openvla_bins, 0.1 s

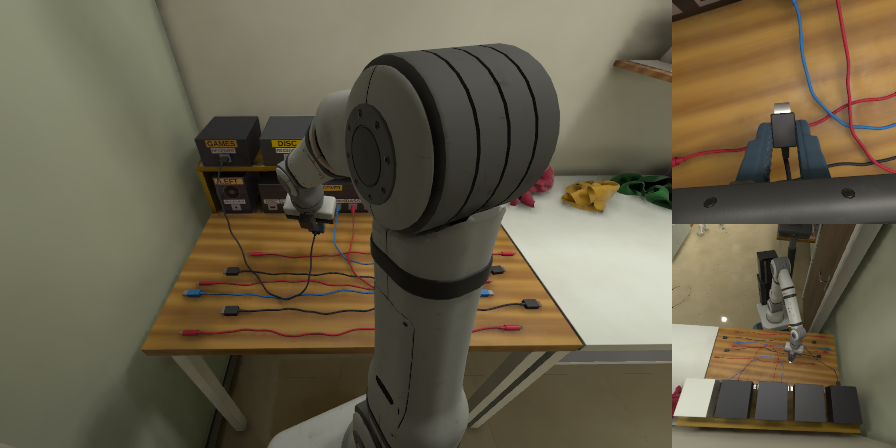R -50 8 716, 8 46 88, 98 12 -15, 20. Base. Head -21 41. Camera 1359, 0 -76 -66

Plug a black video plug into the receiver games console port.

120 119 143 128 122 122 0 128 128 128 128 128
